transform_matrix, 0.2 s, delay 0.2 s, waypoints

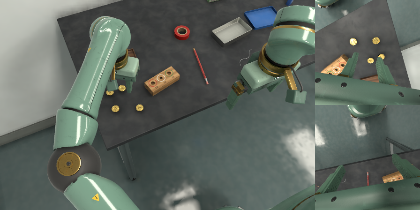R 406 -72 234, 0 0 -100, 0 100 0, 110. L 630 191 121, -1 -1 -100, 61 79 -1, 42. Camera 237 273 737, 42 -22 -88, -42 -91 3
right matrix: -1.000 0.000 -0.001 0.406 0.000 1.000 -0.001 -0.072 0.001 -0.001 -1.000 0.234; gripper: 0.110
left matrix: -0.789 0.614 -0.013 0.630 0.614 0.789 -0.006 0.191 0.007 -0.013 -1.000 0.121; gripper: 0.042

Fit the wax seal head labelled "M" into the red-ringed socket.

right matrix: -1.000 0.000 -0.001 0.406 0.000 1.000 0.000 -0.072 0.001 0.000 -1.000 0.234
left matrix: -0.662 0.749 -0.004 0.684 0.749 0.662 -0.013 0.175 -0.007 -0.011 -1.000 0.066
